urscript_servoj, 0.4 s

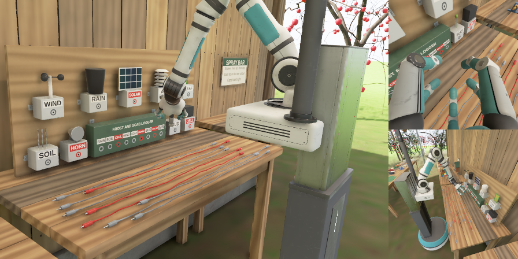R joints -21 31 127 -95 49 -62, 573 -1 207, 55 -59 -58, -75 -4 -66, 67, tips 0 -49 147, 36 -12 147, 22 31 147, -22 31 147, -36 -12 147. Torso joints 766. Base. Camera -370 1099 514, 58 -78 -25, -79 -60 6
servoj([-0.3727, 0.5385, 2.2240, -1.6551, 0.8569, -1.0811])
rq_move(146)
set_thumb([0.000, -0.049, 0.147])
set_index([0.036, -0.012, 0.147])
set_middle([0.022, 0.031, 0.147])
set_ring([-0.022, 0.031, 0.147])
set_little([-0.036, -0.012, 0.147])
set_torso([0.766])
set_base([0.000, 0.000, 0.0000])

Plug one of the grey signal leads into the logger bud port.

servoj([-0.3478, 0.7019, 2.1987, -2.0958, 0.7888, -0.8405])
rq_move(191)
set_thumb([0.000, -0.031, 0.147])
set_index([0.024, -0.008, 0.147])
set_middle([0.014, 0.020, 0.147])
set_ring([-0.014, 0.020, 0.147])
set_little([-0.024, -0.008, 0.147])
set_base([0.000, 0.000, 0.0001])
